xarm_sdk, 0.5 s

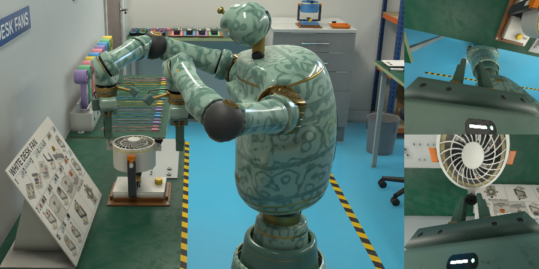R 558 -51 203, 1 0 -100, -8 100 0, 24. L 367 184 242, -1 -1 -100, -18 -98 1, 26. Base. Camera 577 1683 807, -17 -93 -33, -98 17 1
right.set_servo_cartesian([557.8, -50.8, 202.8, -179.8, 0.4, -175.5])
right.set_gripper_position(183)
left.set_servo_cartesian([367.2, 183.9, 241.7, 179.6, 0.4, -10.4])
left.set_gripper_position(202)
base.move(0.0, 0.0, 0.0)

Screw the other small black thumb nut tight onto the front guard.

right.set_servo_cartesian([557.1, -50.5, 195.2, -179.8, 0.4, -175.5])
right.set_gripper_position(4)
left.set_servo_cartesian([367.0, 183.8, 241.8, 179.6, 0.4, -10.4])
